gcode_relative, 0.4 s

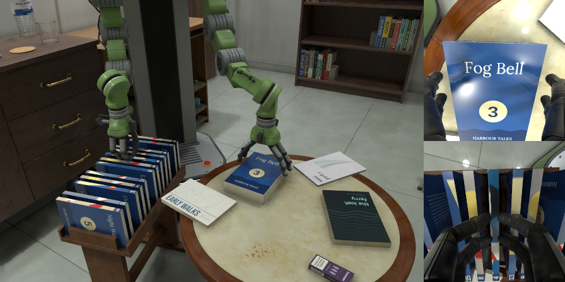R 427 -236 543, 0 0 -100, -81 59 0, 7, tips 18 -11 146, 18 12 146, -18 12 146, -18 -11 145. L 595 195 508, 0 -1 -100, 78 63 0, 126, tips 19 83 142, 18 -83 141, -18 -83 141, -18 83 141. Base. Camera 1478 -255 1150, -83 26 -49, 31 95 -4

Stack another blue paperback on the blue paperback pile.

T1 G91 G1 X0.2 Y0.4 Z43.8 A0.0 B0.0 C0.0 S0.0
T2 G91 G1 X-3.2 Y-4.1 Z43.5 A-6.2 B3.8 C0.5 S126.1
T2 M100 (middle) 0.0 1.4 0.1
